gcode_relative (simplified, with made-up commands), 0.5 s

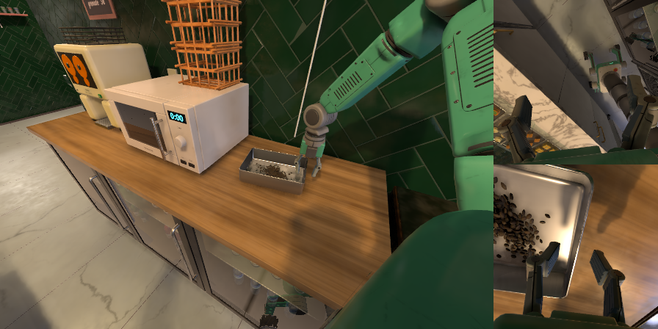R 414 -543 1009, 0 0 -100, -83 -55 0, 46. L 456 276 1215, 0 0 -100, 0 -100 0, 116. Base. Head -36 36. Camera 114 -53 1428, 65 -47 -59, -59 -81 0

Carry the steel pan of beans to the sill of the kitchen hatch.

T1 G91 G1 X1.2 Y0.5 Z-14.2 A0.0 B0.0 C0.0 S46.0
